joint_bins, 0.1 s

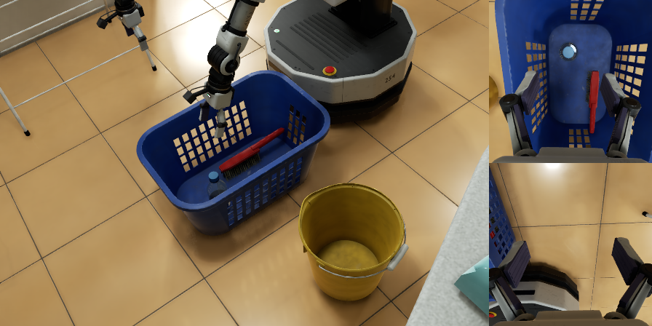R joints 118 0 68 0 -51 0, 679 -249 416, 0 0 -100, 0 -100 0, 96. L joints 123 -2 88 3 -15 -2, 687 231 398, 35 0 -94, -2 -100 0, 74. Torso joints 149. Camera 1088 1188 1467, -29 -57 -77, -82 56 -11

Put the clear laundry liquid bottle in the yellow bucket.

128 128 128 128 128 128 255 127 128 127 128 128 128 197 121
